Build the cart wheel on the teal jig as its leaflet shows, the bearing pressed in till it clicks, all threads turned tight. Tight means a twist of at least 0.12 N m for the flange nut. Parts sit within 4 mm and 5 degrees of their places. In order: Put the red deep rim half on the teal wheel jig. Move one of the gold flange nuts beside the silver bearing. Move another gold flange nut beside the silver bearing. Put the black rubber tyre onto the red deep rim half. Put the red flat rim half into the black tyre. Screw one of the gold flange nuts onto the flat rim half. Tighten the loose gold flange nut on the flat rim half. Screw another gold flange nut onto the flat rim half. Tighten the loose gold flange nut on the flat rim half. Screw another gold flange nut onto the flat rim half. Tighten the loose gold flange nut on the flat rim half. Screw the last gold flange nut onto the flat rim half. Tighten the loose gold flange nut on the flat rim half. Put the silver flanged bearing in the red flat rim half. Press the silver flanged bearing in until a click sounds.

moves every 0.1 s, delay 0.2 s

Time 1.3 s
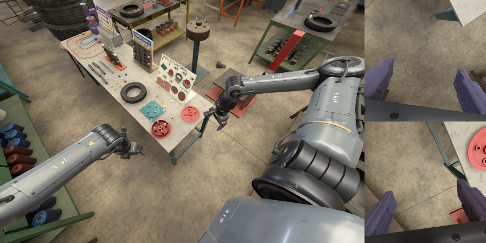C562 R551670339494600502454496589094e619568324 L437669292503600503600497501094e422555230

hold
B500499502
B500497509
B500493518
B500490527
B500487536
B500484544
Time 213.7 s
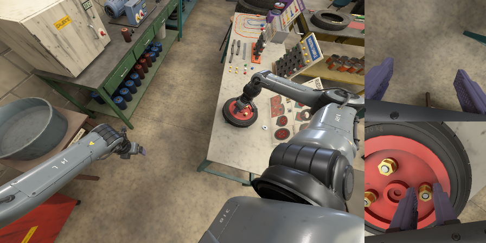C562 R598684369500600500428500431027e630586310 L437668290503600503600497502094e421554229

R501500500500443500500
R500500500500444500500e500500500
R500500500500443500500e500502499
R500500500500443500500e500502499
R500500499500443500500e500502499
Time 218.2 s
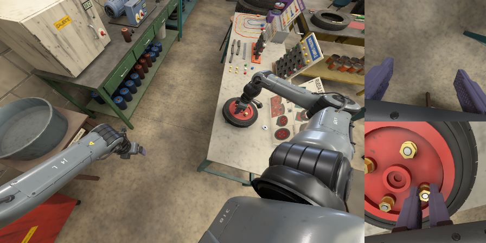C562 R598684369500600500439500421016e630590309 L436668290503600503600497502094e421554229

R501500500500557500500e500500500
R501500500500557500500e500501500
R500500500500557500500e500500500
R500500500500557500500
R500500500500553500500e500502499
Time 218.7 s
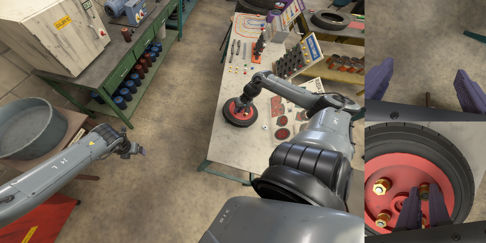C562 R598684369500600500402500518016e630590309 L437668290503600503600497502094e421554229

R500500500500533500500
Re500495502
hold
hold
R500499500500500500511
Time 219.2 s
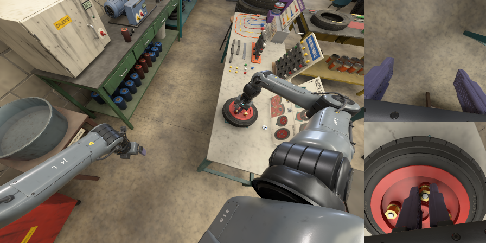C562 R598684369500600500423500563016e630589309 L437668290503600503600497502094e421554229

hold
hold
hold
hold
hold
R500501499500496500500
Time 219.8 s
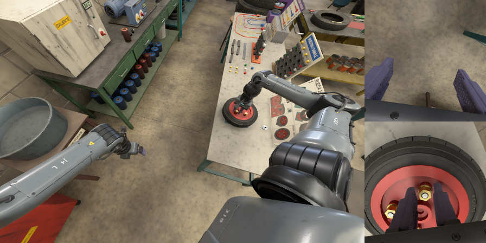C562 R598684369500600500423500563027e630590309 L437668290503600503600497502094e421554229

R500501500500476500500
R500500500500454500500
R500499500500445500500
R500500500500443500500
R500500500500443500500e499496503
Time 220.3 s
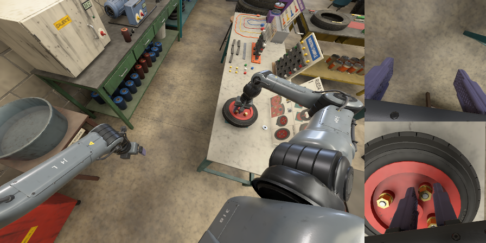C562 R598684369500600500401500511027e630587310 L437668290503600503600497502094e421554229

R500500500500443500500e500501500
R500500500500443500500
R501500500500443500500e499499502
R500499500500443500500e500502499
R500500500500443500500
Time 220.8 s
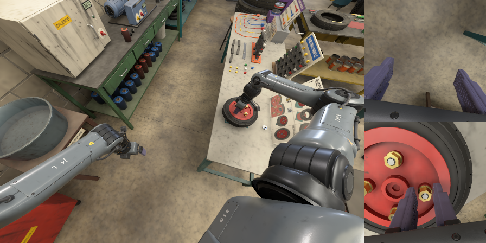C562 R598684369500600500445500417027e630585311 L437668290503600503600497502094e421554229

R500500500500443500500e500500500
R500499500500443500500
R500500500500443500500e500502499
R500500500501443500500
R500500500501443500500e500502500
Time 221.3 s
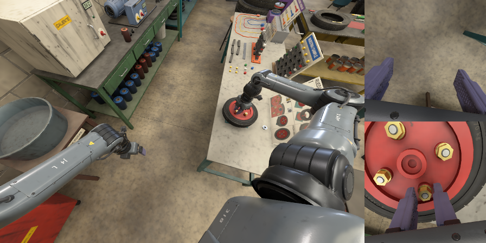C562 R598684369500600500548500413027e630585311 L437668290503600503600497502094e421554229

R500500500500444500500
R500500500500444500500e500501500
R500500500500443500500
R500500500500443500500e500502499
R500500500500443500500
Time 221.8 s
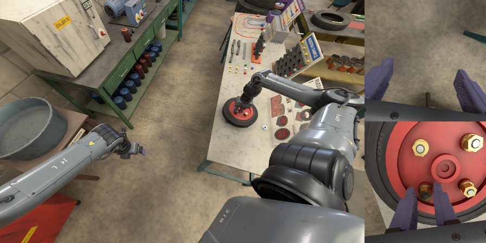C562 R598684369500600500600500502027e630585311 L437668290503600503600497502094e421554229

R500500500500443500500e500502499
R500500500500443500500
R500500500500443500500e501501498
R500499500500447500500
R500500500500468501500
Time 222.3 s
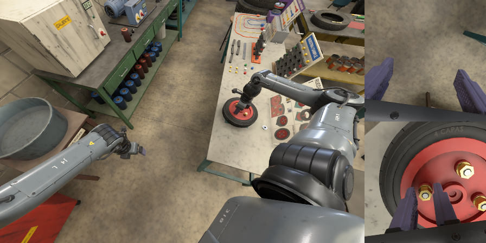C562 R598684369500600500544500590027e630586311 L436668290503600503600497502094e421554229

R500500500500489500500
R500500500500498500500
hold
hold
R500500500500501500473
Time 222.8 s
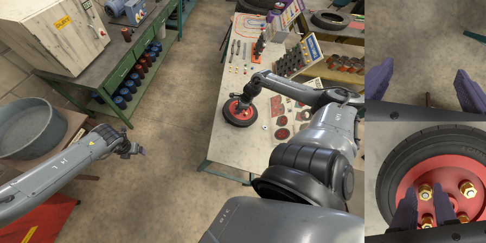C562 R598684369500600500516500599027e630585311 L436668290503600503600497502094e421554229

hold
R500500500500500500500
hold
hold
hold
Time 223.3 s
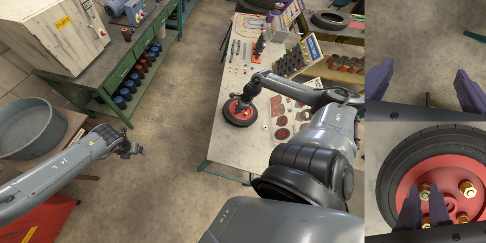C562 R598684369500600500516500599016e630585311 L437668290503600503600497502094e421554229

R500500500500504500500
R500500500500524500500
R500500500500546500500
R500500500500556500500
R500500500500558500500
R500500500500557500500e500505498
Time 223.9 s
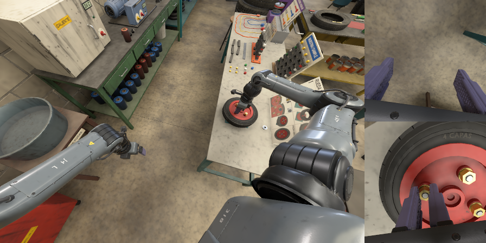C562 R598684369500600500568500573016e630589309 L436668290503600503600497502094e421554229

R500500500500558500500e500497501
R500500500500558500500e500498501
R500500500500557500500e501499499
R500500500500558500500e500501500
R500500500500558500500e500500500
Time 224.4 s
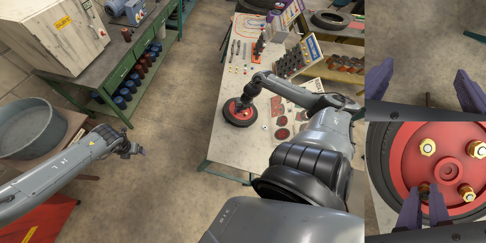C562 R598684369500600500596500472016e630590309 L437668290503600503600497502094e421554229

R500500500500558500500e500500500
R500500500500557500500e500500500
R500500500500557500500e500500500
R500500500500558500500e499499502
R500500500500558500500e499501501
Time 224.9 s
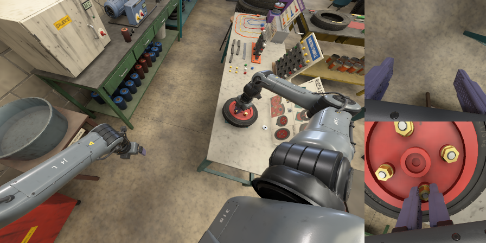C562 R598684369500600500519500402016e630590309 L437668290503600503600497502094e421554229

R500500500500558500500e500498501
R500500500500558500500
R500500500500558500500e500500500
R500500500500557500500e500499500
R500500500500557501500e500498501
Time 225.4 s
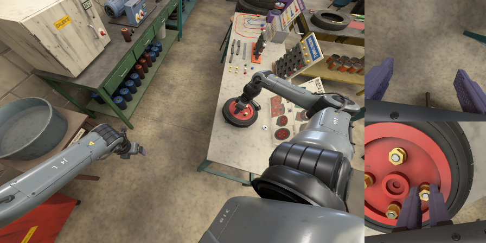C562 R598684369500600500420500439016e630590309 L437668290503600503600497502094e421554229

R500500500500558501500
R500500500500554500500e500499500
R500500500500535500500
hold
hold
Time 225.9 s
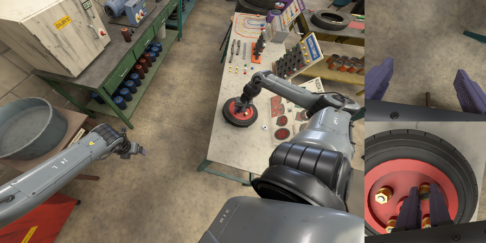C562 R598684369500600500404500527018e630589309 L436668290503600503600497502094e421554229

hold
R501500500500501500512
hold
hold
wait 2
R500500500500501500500
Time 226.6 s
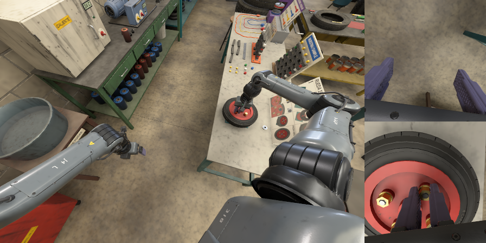C562 R598684369500600500404500529029e630590309 L437668290503600503600497502094e421554229

R499498500
R500494500
R504489498500501500500
R510484496500504500500
R520484491500509500500
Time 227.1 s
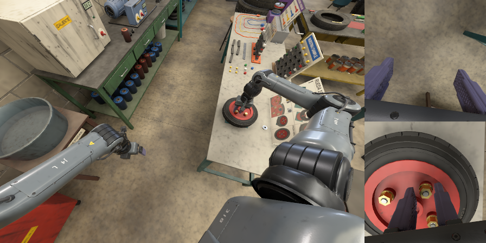C562 R599682369500600500405500531030e631590308 L436668290503600503600497502094e421554229

R531488486500513500500e514507476
R539494483500516500500e515505473
R544500482500518500500e514504472
R544506481500519500500e512505472
R544512481500519500500
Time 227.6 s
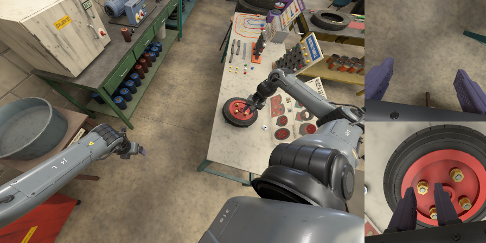C562 R616676362500600500416500554030e638593295 L437668290503600503600497502094e421554229

R544517481500518500500
R545519481500518500500
R544519482500518499500
R541517483500518499500
R534514486500515500500
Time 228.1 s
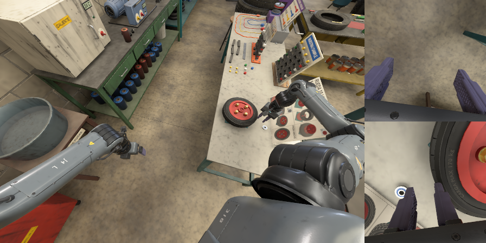C562 R641685351500600500440500580030e642597282 L437668290503600503600497502094e421554229

R523510490500510500500
R513506495500505500500
hold
hold
hold
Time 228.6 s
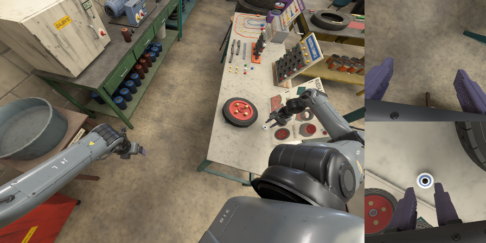C562 R652690346499600500454500589030e642599278 L436668290503600503600497502094e421554229

hold
hold
R500501500500500499513
R500503500
R500505499
R500507499
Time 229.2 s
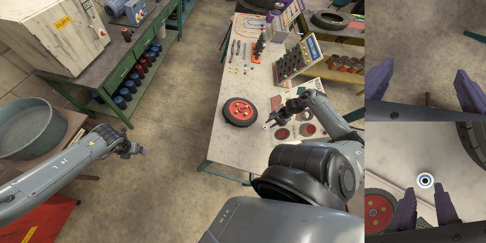C562 R652691347500600500454500589030e642599278 L437668290503600503600497502094e421554229

R500508500
R500509500
R500509500
R500509500
R500510500
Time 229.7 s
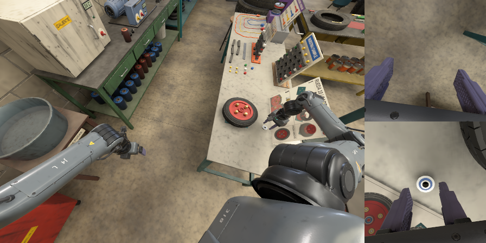C562 R652695346500600500454500589043e641601279 L437668290503600503600497502094e421554229

R501512500
R500513500
R500511500
R500508500
R500505500
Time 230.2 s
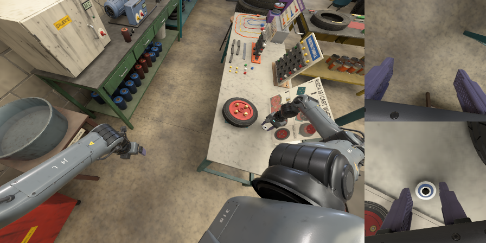C562 R652702346500600500454500589043e639604281 L436668290503600503600497502094e421554229

hold
R500501500
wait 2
R500500500500500500460
R500500500500500500460
R500500500500500500460
hold
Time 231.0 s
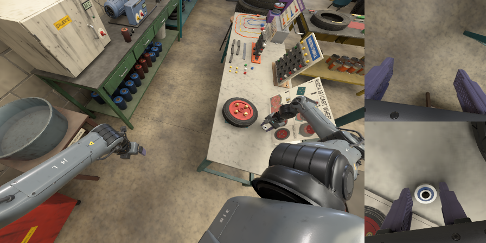C562 R652703346500600500454500589043e639604281 L437668290503600503600497502094e421554229

R500500500500500500466
hold
R500499500
R500497500
R500493501
R496485503500497500500
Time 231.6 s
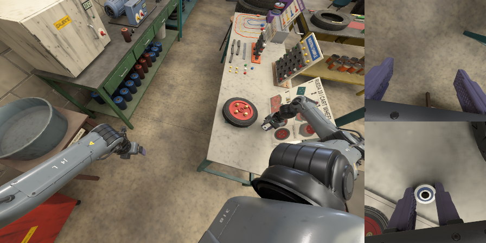C562 R652703346500600500454500589031e639604281 L436668290503600503600497502094e421554229

R491478506500494500500e506487500
R484473510500490500500
R478469514500485500500
R475467517500483501500
R473469518499482501500
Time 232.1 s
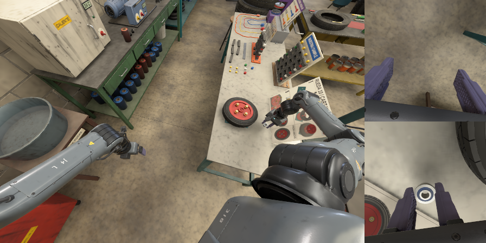C562 R647691350501600501443500582031e642598281 L437668290503600503600497502094e421554229

R470473520499479500500
R467478522500477500500
R463484524500475500500
R460489525500474500500
R462494525500474500500
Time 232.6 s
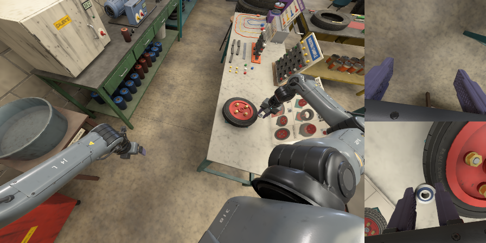C562 R630677361500600500416500554031e639591293 L437668290503600503600497502094e421554229

R465500523500476500500e486485531
R471509519500480501500
R477517515500485501500
R485516510500490500500
R492510506500494500500
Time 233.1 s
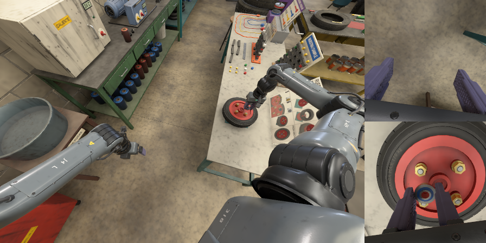C562 R611678373500600500401500512031e631585309 L436668291502600503600497502094e421554229

R497505503e497504502
Re500505498
hold
hold
hold
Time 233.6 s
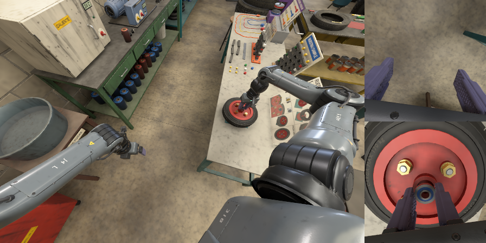C562 R608682375500600500400500505031e629585311 L437668290503600503600497502094e421554229

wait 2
R499500500
R499502500
R500504500
R500505500
R500506500
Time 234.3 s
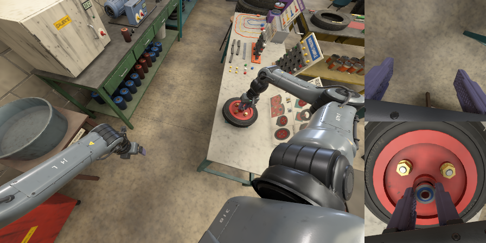C562 R608682375500600500400500505031e629585312 L436668290503600503600497502094e421554229

R500505500
R500504500
hold
R500501500
hold
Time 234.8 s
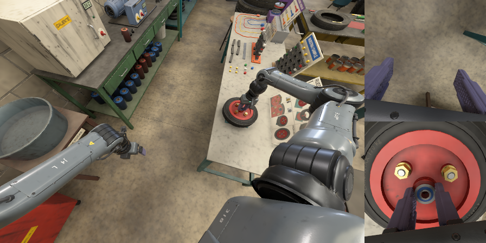C562 R608684375500600500400500505031e629585312 L437668290503600503600497502094e421554229

hold
R500501500500500500512
hold
hold
hold
hold
